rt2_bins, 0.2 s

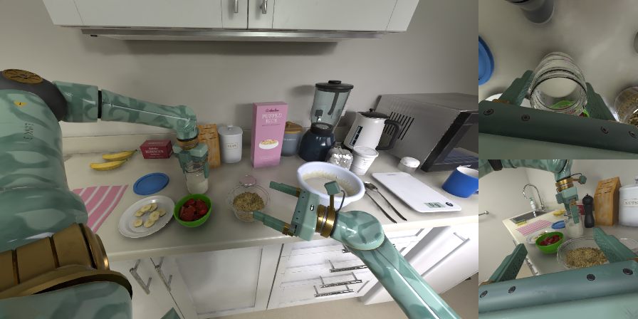R 430 190 144, -18 98 0, 98 18 0, 110. L 428 496 90, 6 2 -100, 37 -93 1, 81. Camera 149 57 454, 66 53 -53, 63 -78 0

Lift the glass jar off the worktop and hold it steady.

0 128 128 128 128 128 128 0 128 128 128 128 128 128 92
